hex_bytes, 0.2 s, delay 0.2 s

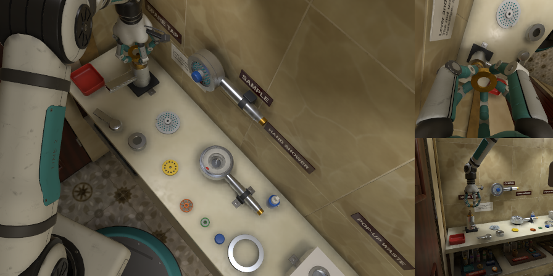R -128 871 644, 0 100 0, -98 0 -22, 44, tips 0 -31 146, 29 -10 146, 18 24 146, -17 24 145, -28 -9 146. Camera 1073, 9 92 39, 100 -10 0

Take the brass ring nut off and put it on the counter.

8C27E580F7F1814BBACFA800800800800800800800800800800800800800800800
